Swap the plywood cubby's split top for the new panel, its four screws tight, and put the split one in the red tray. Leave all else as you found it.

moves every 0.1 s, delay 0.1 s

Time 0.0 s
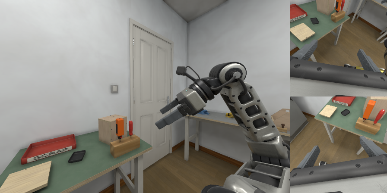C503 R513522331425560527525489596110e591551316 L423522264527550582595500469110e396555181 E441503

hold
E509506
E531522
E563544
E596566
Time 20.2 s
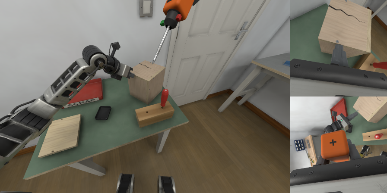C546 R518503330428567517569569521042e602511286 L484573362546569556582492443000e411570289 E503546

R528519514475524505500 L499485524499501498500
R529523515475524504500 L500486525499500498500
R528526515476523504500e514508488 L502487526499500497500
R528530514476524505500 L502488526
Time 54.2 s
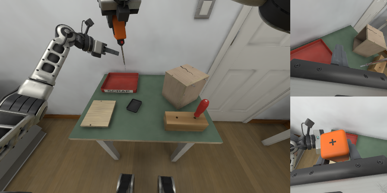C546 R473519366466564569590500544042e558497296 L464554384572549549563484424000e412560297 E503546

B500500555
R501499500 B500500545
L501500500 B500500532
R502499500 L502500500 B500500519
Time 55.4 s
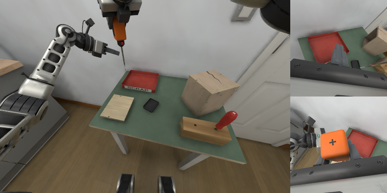C546 R473521364464564568588500547042e557498297 L465554384572549549563484424000e410560295 E503546

R479525469498484498500
R476530463498479498500
R474531460497476498500
R473533459498476499500
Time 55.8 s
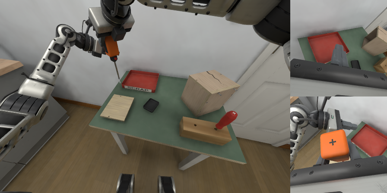C546 R463533350450567554573499568042e559503299 L465554384572549549563484424000e410560295 E503546

R473534460499476500500
R475536462500475501500
R478538464500474502500
R482539470500475503500
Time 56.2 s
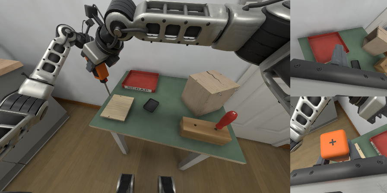C546 R452549333433568531542500591042e560513303 L465554384572549549563484424000e410560295 E503546

R486537477501479503500
R491529485501486502500
R496519492500492502500
R499508497500496501500
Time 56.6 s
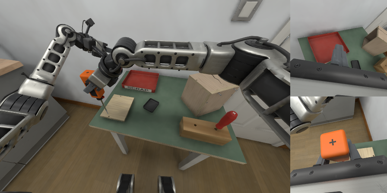C546 R446563324425565512516500599042e559528305 L465554384572549549563484424000e410560295 E503546

hold
hold
hold
R501501500
R501503500
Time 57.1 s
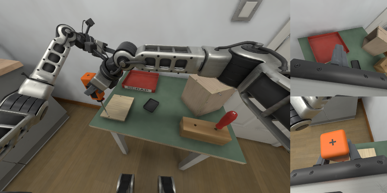C546 R446565324424564510514500599042e559530305 L465554384572549549563484424000e410560295 E503546

R501508501
R501511501
R501513501
R501514502499500500500
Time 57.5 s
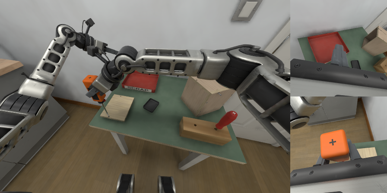C546 R446568324424564510514500599042e559532305 L465554384572549549563484424000e410560295 E503546

R503512505496500502500
R505507508493500504500
R508503512491500506500
R509502515489500506500
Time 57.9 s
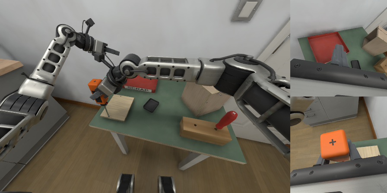C546 R448574326422563507514507599042e560538305 L465554384572549549563484424000e410560295 E503546

R508502517488500506500
R507502515488500506500
R506499512490500505500
R504494509493501503500
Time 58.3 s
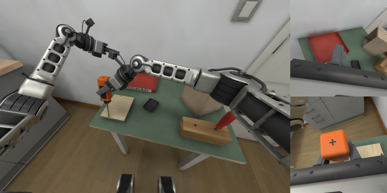C546 R451575333417555496512526596042e562547303 L465554384572549549563484424000e410560295 E503546

R502483505
R503470503502503498500
R508458503508507495500
R513450503512511492500
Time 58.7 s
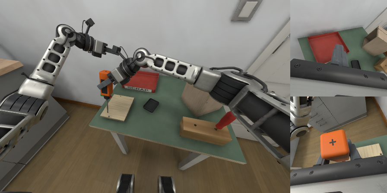C546 R453568336416554495514530594042e562544304 L465554384572549549563484424000e410560295 E503546

R519447504514513490500e518437498
R522450504514513490500e517438492
R519462504511510493500
R512475502507506496500
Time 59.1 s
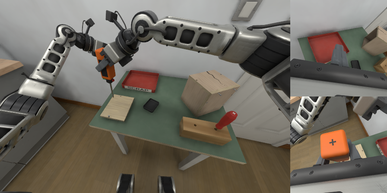C546 R460546338426563522534507594042e570519303 L465554384572549549563484424000e410560295 E503546

R505488501503503498500
R501496500
R500500500
hold
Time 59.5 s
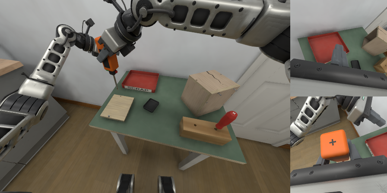C546 R464539338430564531540500592042e571512301 L465554384572549549563484424000e410560295 E503546

B500500499
B500500493
B500500481
R501499500 L502500500 B500500467
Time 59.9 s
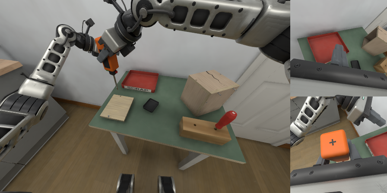C546 R464539338430564531540500592042e571512301 L465554384572549549563484424000e411560295 E503546

R502499500 B500500454
R502499500 B500500444
L501500500 B500500436
R501499500 B500500431
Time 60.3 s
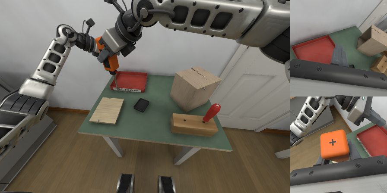C546 R464539338430564531540500592042e571512301 L465554384572549549563484424000e411560295 E503546

L501499500 B500500428
R501499500500501500500 B500500428
B500500431
B500500437
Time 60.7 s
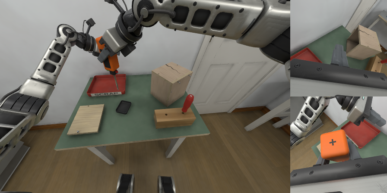C546 R464539338430564531540500592042e572512301 L466554384572549549563484424000e411560295 E503546

R499499499 B500500444
L499500500 B500500454
B500500466
L498500499 B500500480
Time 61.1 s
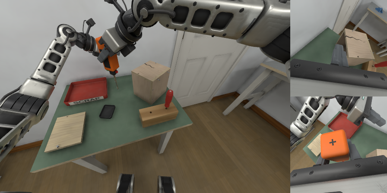C546 R464539338430564531541500591042e571512301 L466554384572549549563484424000e411560295 E503546

R499499499 B500500492
R498499499 L498500499
hold
R500499500500499500500
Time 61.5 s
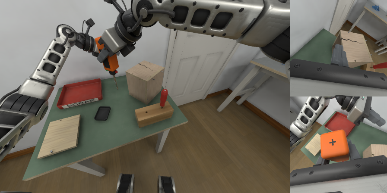C546 R464539338430564531541500591042e571512301 L465554384572549549563484424000e410560295 E503546

hold
hold
R501499501
R505498508500501500500
